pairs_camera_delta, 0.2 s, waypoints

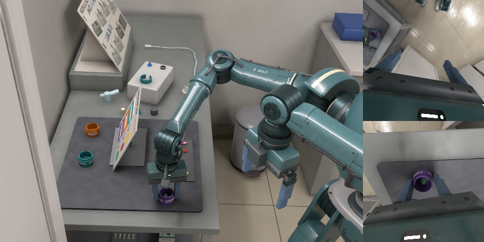R -48 224 1301, -5 79 61, -98 8 -18, 52. L 176 134 914, -5 79 61, 49 55 -68, 110. Base. Camera 1880, 4 -79 -61

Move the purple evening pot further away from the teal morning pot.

R: position x=+0 y=+2 z=+2 rotation rx=+0.0 ry=+0.1 rz=+0.0 grip=+8 | L: position x=-1 y=+0 z=+0 | base forward=+0 left=+0 turn_left=+0.0
